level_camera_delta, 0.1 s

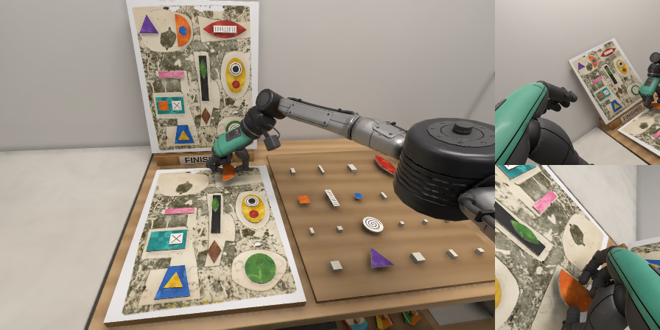R -41 383 501, -1 99 17, -99 1 -12, 18, tips 17 23 107, 17 69 108, 6 43 69, -10 41 61, -22 40 55. L -401 119 130, 37 75 56, -15 64 -76, 96, tips 15 12 123, 21 -106 124, 4 -106 125, -13 -107 122, -28 -104 102. Base. Head -9 26. Camera 423, 2 58 81, 100 -3 0

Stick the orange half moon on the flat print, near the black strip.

R451503489500500500497t500501498i500498499m500500500r500499500l500500500 L500500500 B500500500
